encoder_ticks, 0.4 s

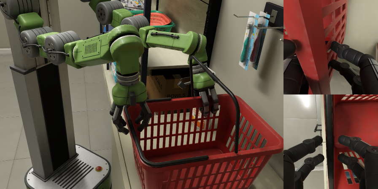R joints 11 45 43 27 65 -148 4, 668 -295 1117, 6 7 -100, 68 73 9, 25, tips 18 -21 147, 18 20 146, -18 20 146, -18 -20 146. L joints -14 62 7 32 28 -86 -7, 805 10 1051, 45 -16 -88, -61 67 -43, 0, tips 18 6 145, 18 -7 146, -18 -7 146, -18 6 145. Torso joints 775. Camera 1014 -824 1604, -44 73 -52, 84 54 5
2177,2557,2542,2358,2784,369,2090,25,18,-21,147,18,20,146,-18,20,146,-18,-20,146,1893,2753,2126,2409,2364,1073,1972,0,18,6,145,18,-7,146,-18,-7,146,-18,6,145,775

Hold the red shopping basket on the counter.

2177,2555,2545,2358,2785,368,2091,19,18,-16,147,18,15,146,-18,15,146,-18,-15,146,1892,2746,2133,2417,2365,1069,1975,0,18,-26,123,18,37,109,-18,37,109,-18,-36,110,776
